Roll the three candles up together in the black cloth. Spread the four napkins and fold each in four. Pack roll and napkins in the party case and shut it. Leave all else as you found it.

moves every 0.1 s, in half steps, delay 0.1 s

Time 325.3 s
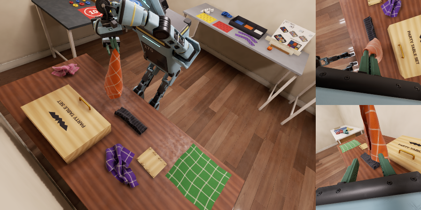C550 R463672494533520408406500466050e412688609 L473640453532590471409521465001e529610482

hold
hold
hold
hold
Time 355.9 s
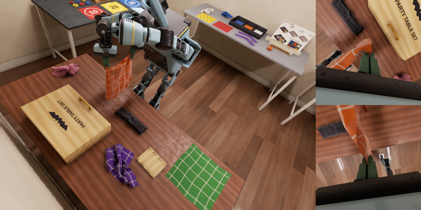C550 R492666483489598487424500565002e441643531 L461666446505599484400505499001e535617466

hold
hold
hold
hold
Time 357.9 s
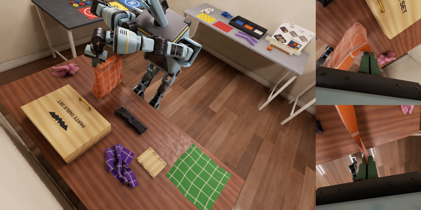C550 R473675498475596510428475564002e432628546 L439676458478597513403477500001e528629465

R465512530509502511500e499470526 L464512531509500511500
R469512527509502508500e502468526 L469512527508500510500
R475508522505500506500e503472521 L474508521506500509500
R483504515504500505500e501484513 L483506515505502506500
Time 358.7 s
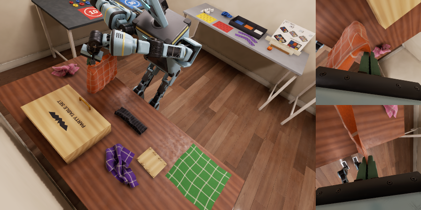C550 R464679506466592518432462562002e432620554 L430679466469593521405468498001e523634467

hold
hold
hold
hold
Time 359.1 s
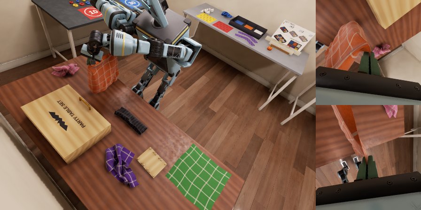C550 R464679506466592518432462563002e432620554 L430679466469593521405468498001e524634467

hold
B500497500
B500493500
B500487500
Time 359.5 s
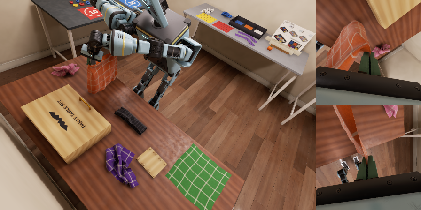C550 R463679507466592519432462562002e431620555 L430679467468593521405468498001e523634468

B500482500
B500478501
B500475501
B500471501
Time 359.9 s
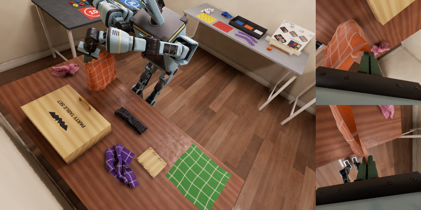C550 R457679512466592518432462562002e426620559 L424679472469593521405468498001e518634472

B500468500
B500465500
B500464501
B500463501
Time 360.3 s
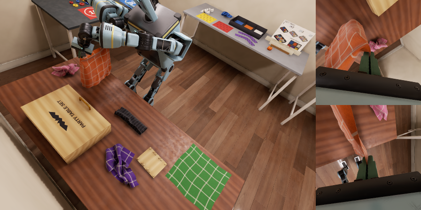C550 R446679521466592518432462562002e415620567 L413679481469593521405468498001e508634481

B500463501
B500464501
B500465501
B500467500
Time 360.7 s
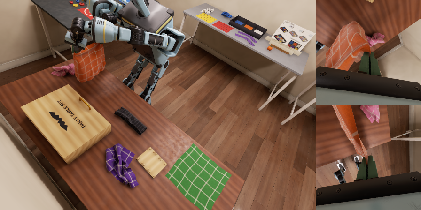C550 R434679531466592518431462562002e403620577 L401679491469593521405468498001e496634491

B500470500
B500473500
B500477501
B500482501
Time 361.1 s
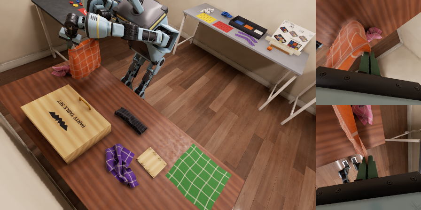C550 R423679540466592518431462562002e391620587 L390679500469593521405468497001e484634501

B500486500
L501500498 B500491500
B500496500
hold
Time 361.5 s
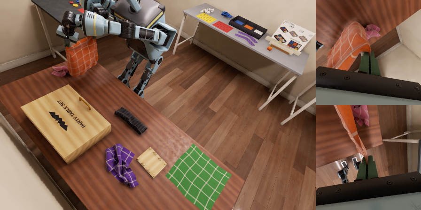C550 R420679542466592518431462562002e388620590 L387679502469593521405468497001e480634504

hold
hold
hold
hold
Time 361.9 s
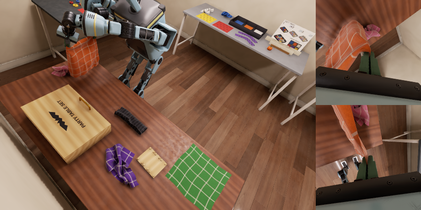C550 R420679542466592518431462562002e388620590 L387679502468593521405468497001e480634504

hold
hold
hold
hold
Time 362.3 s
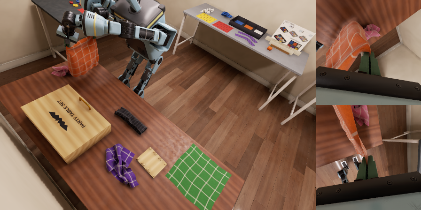C550 R420679542466592518431462562002e388620590 L387679502468593521405468497001e480634504

hold
hold
hold
hold
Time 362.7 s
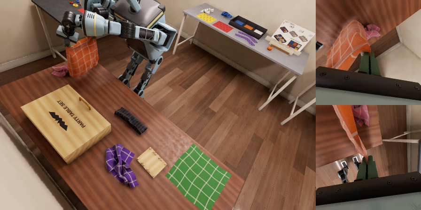C550 R420679542466592518431462562002e388620590 L387679502468593521405468497001e480634504

hold
hold
hold
hold
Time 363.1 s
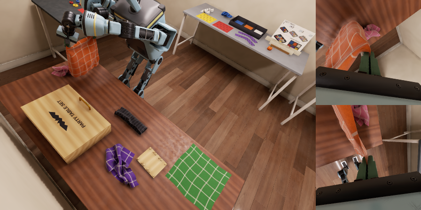C550 R420679542466592518431462562002e388620590 L387679502468593521405468497001e480634504

hold
hold
hold
hold
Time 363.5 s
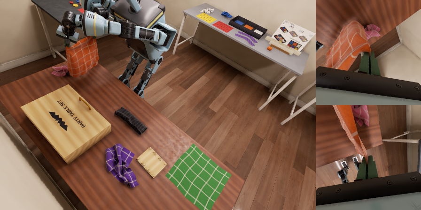C550 R420679542466592518431462562002e388620590 L387679502468593521405468497001e480634504

hold
hold
hold
hold
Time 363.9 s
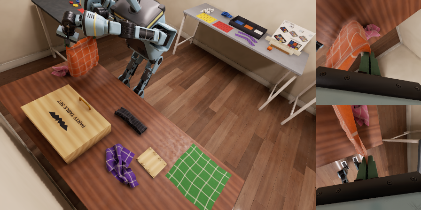C550 R420679542466592518431462562002e388620590 L387679502468593521405468497001e480634504

hold
hold
hold
hold
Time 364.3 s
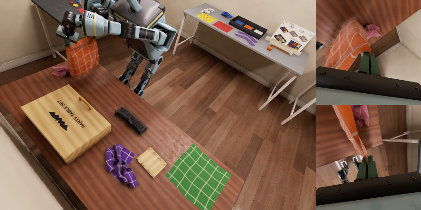C550 R420679542466592518431462562002e388620590 L387679502468593521405468497001e480634504

hold
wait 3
R501504498 L503504499
R505508496 L505508496500498500500
R511512491 L510512492501494498500
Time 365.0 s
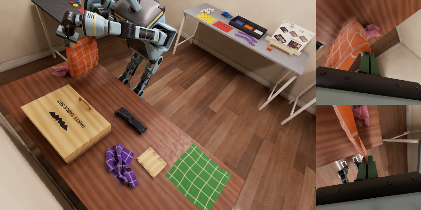C550 R420679542466592518431462562002e388620590 L387679502468593521405468497001e481634503

R515516488 L514516490503494499500
R519522486 L517520485503492499500
R522524481498500499500 L520524482502490497500
R525522478 L523522480503490495500
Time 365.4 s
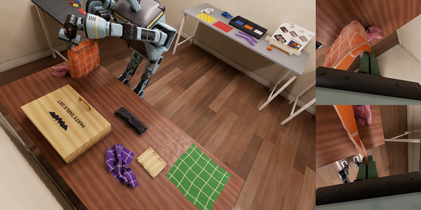C550 R424683539466592518431462562002e390622584 L391683499468593520405469491001e485634498

R525520478498500499500 L526518479502490497500
R527518477497500498500 L527516477502488497500
R528516476 L528514476502488494500
R530514474498500496500 L528516476502488494500e522490486
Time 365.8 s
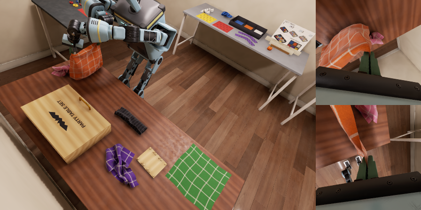C550 R430688534467593517431464563002e394624579 L396687495469593519405473483001e490634493

R528514476498500496500 L528516476501488496500
R527516477497500498500 L528516476501490496500
R528518476497498498500 L528516476501492496500
R527518475e522506479 L528518476501492496500
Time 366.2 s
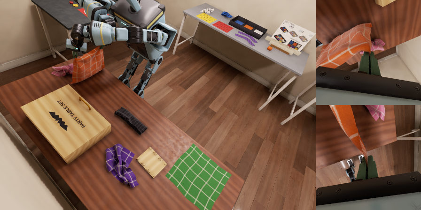C550 R436691529469594515430467563002e398627573 L403691489472594517406476475001e495633490

R526518476497500498500e523504480 L526518476501492496500
R526520476 L527520477499494497500
R527520477498500496500 L527520477499494497500
R527520477 L527520477499494497500
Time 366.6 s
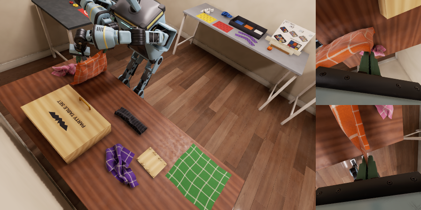C550 R442695524471595514429469564002e403629568 L409695484473595516407479470001e500633486

R526520476497500498500 L526522476498494496500
R526522476 L526522476498496496500
R526522476497498498500 L527520477501496496500
R525520478 L527520477501494496500e518500491
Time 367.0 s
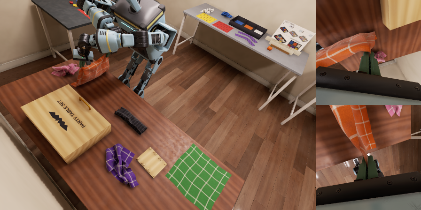C550 R448700519473595512429471564002e408633564 L414700479475596514408481467001e504634483

R526520479499500497500 L525520478499494497500e516500491
R523518480497500498500 L522518481499496497500e514500493
R518514484 L518514484499496497500
R512510489498500499500 L513508487
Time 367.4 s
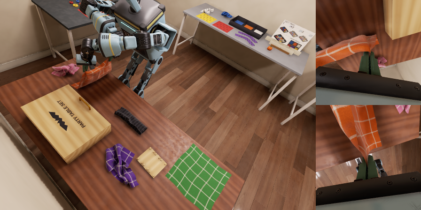C550 R453704515474596510428474564002e412636560 L420704475477596513408483464001e507634481

R507508493 L509506494
L504504498
R503500499 L501502498
hold
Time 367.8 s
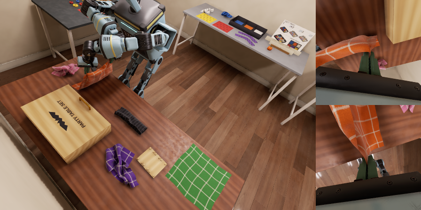C550 R455705513475596510428474564002e413637560 L421705474477596513409483463001e508635481

R500500500
L500500500500498500500
hold
hold
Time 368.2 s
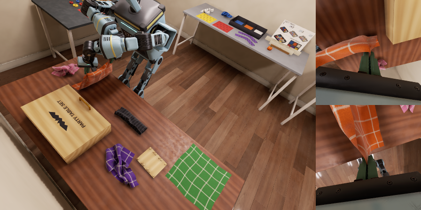C550 R455705513475596510428474564002e413637560 L421705474477596513409483462001e508635481

R499500502
hold
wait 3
R497500501 L499500502 B500501500
R495500504 L495500504 B500502500
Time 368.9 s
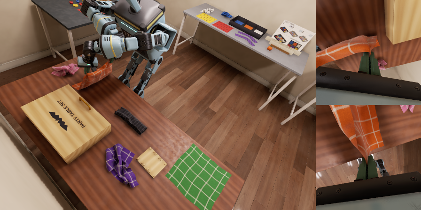C550 R454705513475596510428474564002e413636560 L421705474477596513409483462001e508635481

R494500505 L494500505 B500504500
R493500507 L493500507 B500505500
R490500508 L490500508 B500507500
R489500509e490492508 L489500509 B500508500
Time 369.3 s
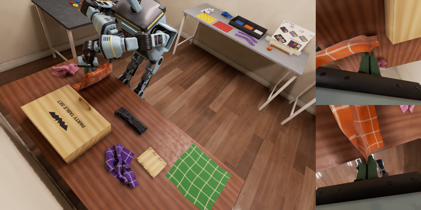C550 R454705514475596510428474564002e413636560 L421705474477596513409483462001e508635480

R486500510e489490509 L487500513 B500509499
R487500513 L485500512 B500510499
R483500515 L483502515 B500511500
R481500514 L481500514 B500512500
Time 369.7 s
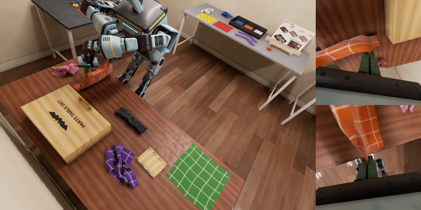C550 R454705514475596510428474564002e412635559 L421705474477596513409483462001e508635479

R482500516 L480500515 B499513500
R480500518 L479500517 B499514499
R478498519 L480498518 B500515499
R478500519 L478500519 B500516500
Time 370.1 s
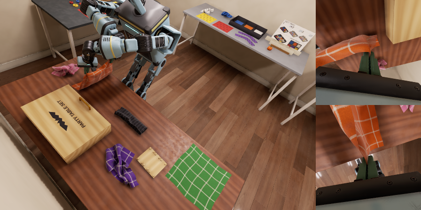C550 R454705514475596510428474565002e412634559 L421705474477596513409483463001e509636477

R476500518 L476502518 B500516500
R477500520 L475500519 B500516500
R475500522 L475498522e475498519 B500516499
R475500522503500499500 L475500522 B500517499
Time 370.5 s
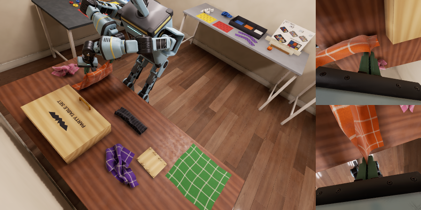C550 R455705513474596510428474565002e412634558 L421705474477596513409483463001e509637476

R474500521 L475500519 B500517499
R474500521e477494523 L475502519 B499517500
R475500522e479490524 L475500519 B499517500
R477500523 L475498522 B500516500
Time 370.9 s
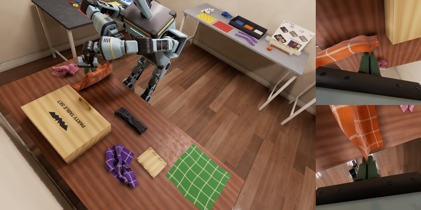C550 R454705514475596511428474564002e413632559 L421705474477596513409483463001e509638476

R478500519 L477498520 B500516499
R476502518 L475502519 B500516499
R478500519 L478502519 B500515499
R479500520 L479500517 B500514500
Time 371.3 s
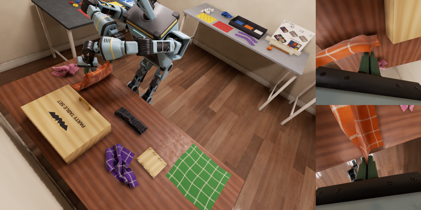C550 R455705513475596511428474565002e414632559 L421705474477596513409483463001e510640475

R479500517500498500500 L479498517 B500514500
R480500515 L480500515 B500513500
R484500513 L484500513 B500512500
R484500513 L484500513 B499511500
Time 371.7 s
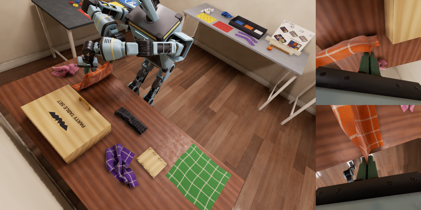C550 R455705513475596511428474564002e415632560 L421705473477596513409483463001e510642475

R484500513 L484500513 B499510499
R487498513 L488500511 B500508499
R489498509 L489500509 B500507500
R491500506 L491502506 B500506500
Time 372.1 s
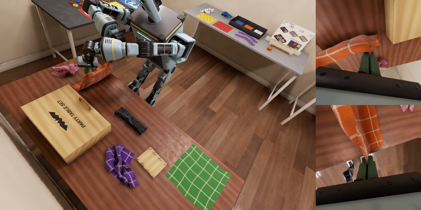C550 R455705514474596511428474564002e416632561 L421705474477596513409483463001e510643476

R494502505 L494500505 B500505500
R497500505 L495498504 B500504500
R498500503 L495500504
hold
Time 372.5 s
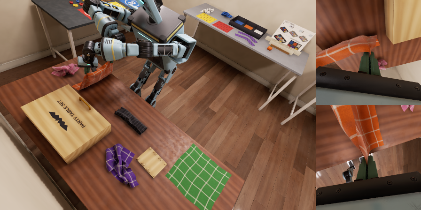C550 R455705513474596511428474564002e416633561 L421705473477596513409483463001e510644476

R497500501
hold
hold
hold
R502502497 L502502497
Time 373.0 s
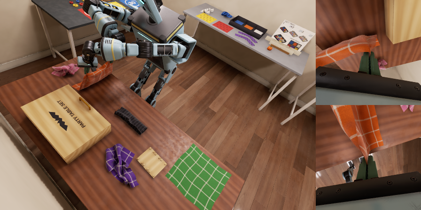C550 R455705513474596511428474564002e416633561 L421705474477596513409483463001e510645477

R506506495 L506506495
R510512492 L511512491
R515516488502500501500 L515516488502500501500
R518520484 L518518484
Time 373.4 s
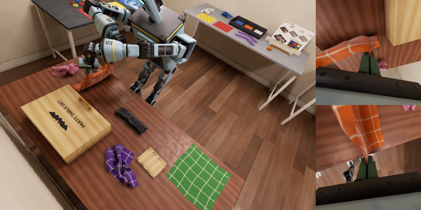C550 R456707512474596511428474564002e417633559 L423707472477596513409483463001e511644475

R522522481501500503500 L521522480502500501500
R522524481 L522524481502500501500
R522524481502500501500 L522524481
R522524481502500501500 L523524480502500501500
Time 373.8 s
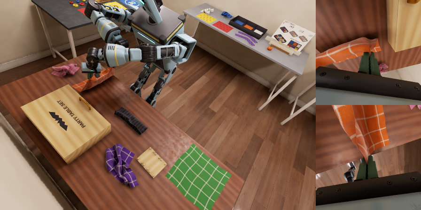C550 R462712508473596512428472564002e422637551 L428712468476596514409483463001e517645468

R521524480 L523524480
R522524481 L523522480501498503500
R523524480501500503500 L522524481501498503500
R523524480e529510469 L522524481502500501500e521504480
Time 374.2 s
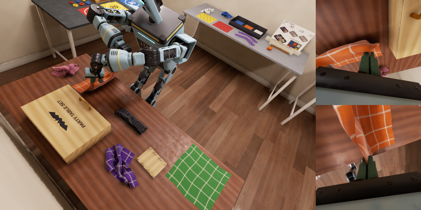C550 R466717504472595513429471564002e425640547 L432717464474596515409481462001e521646463

R523524480 L521524480502500501500e517502485
R521524480500500500500 L522524479502500501500
R521526480 L522526481
R522526481 L522526481
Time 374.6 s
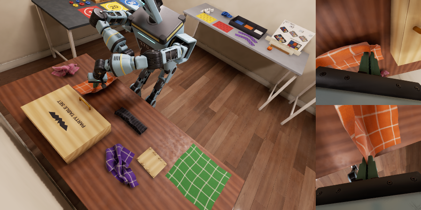C550 R471722500471595513429470564002e431643541 L437722460474595516409481462001e525647460

R521526483 L521526483
R521526483 L522528481
R520528482 L522528481
R521528480 L521526480
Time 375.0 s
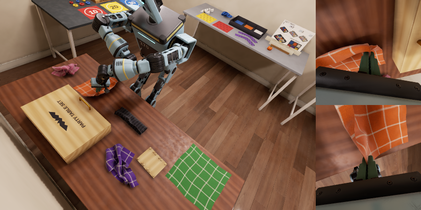C550 R476729495472595513429470564002e437649535 L443729455474595516409481462001e530651455

R522528481 L520526482
R521526483 L521528483498500499500
R520528482 L522528481
R521526480498498499500e526518484 L521526480
